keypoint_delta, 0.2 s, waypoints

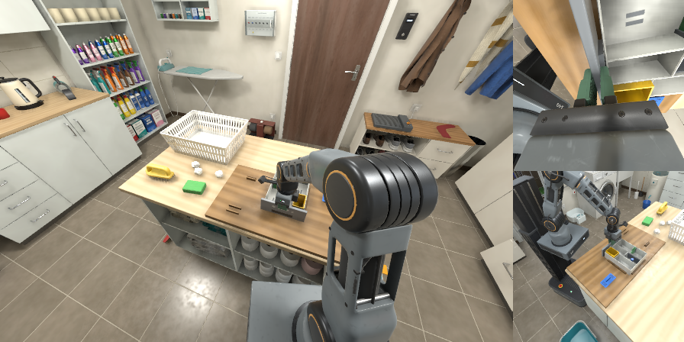R 108 579 408, 0 100 0, 35 0 94, 10. Base. Camera 675, 0 69 72, 100 0 0

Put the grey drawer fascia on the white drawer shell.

R500506500504500510496500490 B500500500
